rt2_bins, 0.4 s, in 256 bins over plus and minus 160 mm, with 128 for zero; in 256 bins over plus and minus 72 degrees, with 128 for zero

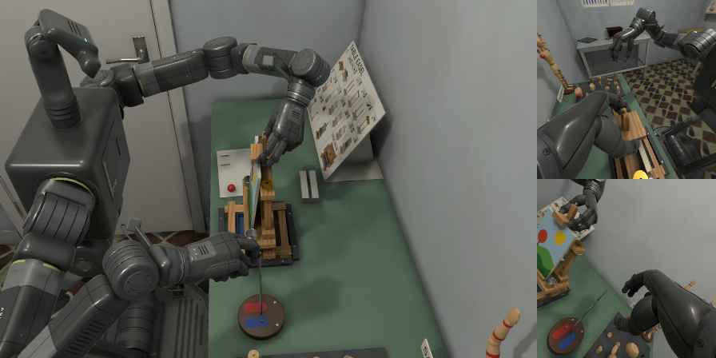R 372 -314 310, 38 18 -91, 82 38 42, 46, tips 15 16 124, 24 77 125, 6 77 125, -10 40 66, -21 39 59. L 435 2 318, -55 -1 -84, -1 100 0, 52, tips 15 -13 124, 24 -80 126, 6 -80 125, -10 -43 56, -22 -42 51. Base. Camera 409 -800 1021, 3 71 -71, 100 -5 0

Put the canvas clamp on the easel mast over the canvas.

0 128 128 128 128 128 128 134 128 128 128 128 128 128 128 128 128 128 128 128 128 128 128 128 128 128 128 128 128 99 128 132 128 128 123 128 128 123 128 128 128 128 128 128 128 128 128 128
